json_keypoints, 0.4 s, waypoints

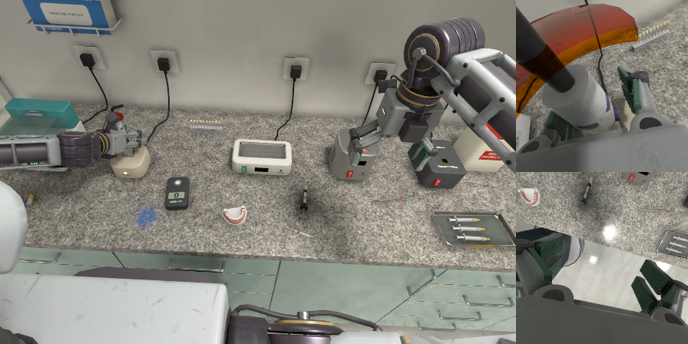R 419 -444 319, 0 0 -100, 0 -100 0, 112. L 686 201 95, 82 -19 -54, -22 -98 1, 60. Camera 11 -194 743, 65 -1 -76, 4 -100 4
{"right": {"points": [418.9, -444.3, 439.0, 418.6, -378.1, 319.1, 418.6, -510.0, 318.9]}, "left": {"points": [587.3, 223.7, 159.7, 677.2, 162.0, 95.6, 694.7, 240.1, 95.0]}}

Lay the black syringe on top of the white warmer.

{"right": {"points": [418.1, -443.8, 439.4, 418.0, -377.7, 319.4, 418.0, -509.6, 319.3]}, "left": {"points": [481.9, 246.5, 228.6, 571.8, 184.7, 164.7, 589.4, 262.8, 164.0]}}
